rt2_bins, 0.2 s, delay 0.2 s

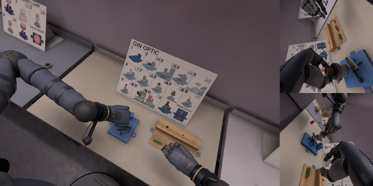R 430 -179 1032, 37 33 -87, 4 93 37, 9, tips 15 30 124, 16 64 125, 7 43 73, -10 40 65, -21 39 58. L 451 66 1035, 48 17 -86, -37 93 -2, 7, tips 17 -30 124, 16 -60 126, 7 -45 63, -10 -43 56, -22 -41 51. Camera 216 -89 1647, 53 22 -82, 53 -84 12

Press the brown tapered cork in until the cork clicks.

0 110 157 120 115 109 124 240 128 131 127 128 126 127 128 128 125 128 129 126 128 128 126 129 128 129 128 128 108 255 128 128 128 128 128 128 128 128 128 128 128 128 128 128 128
